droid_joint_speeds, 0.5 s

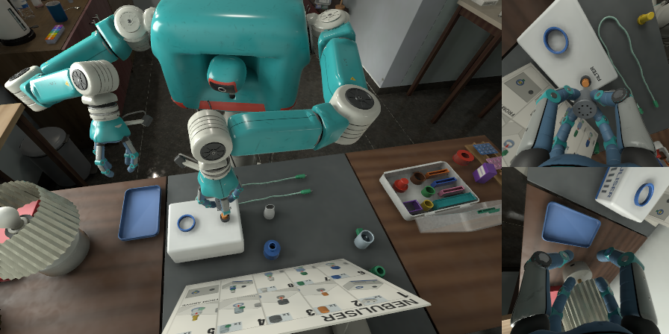R joints 49 60 -33 136 64 -102 80, 412 -248 191, 43 4 -90, 89 -16 42, 50, tips 0 -32 123, 31 0 123, 0 32 123, -31 0 123. L joints 86 22 -63 78 -97 99 -85, 484 24 178, 1 1 -100, -91 -42 -2, 24, tips 0 18 122, 19 0 122, 0 -20 122, -19 0 122. Torso joints 434. Base. Camera 771 113 696, -60 -5 -80, -8 100 0

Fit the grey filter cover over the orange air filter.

[0.00, 0.00, 0.00, 0.00, 0.00, 0.00, 0.00, 0.61, 0.000, 0.000, 0.000, 0.000, 0.000, 0.000, 0.000, 0.000, 0.000, 0.000, 0.000, 0.000, -0.11, -0.03, -0.09, 0.00, -0.09, -0.12, 0.00, 0.92, 0.000, 0.000, 0.000, 0.000, 0.000, 0.000, 0.000, 0.000, 0.000, 0.000, 0.000, 0.000, 0.000, 0.000, 0.000, 0.000]
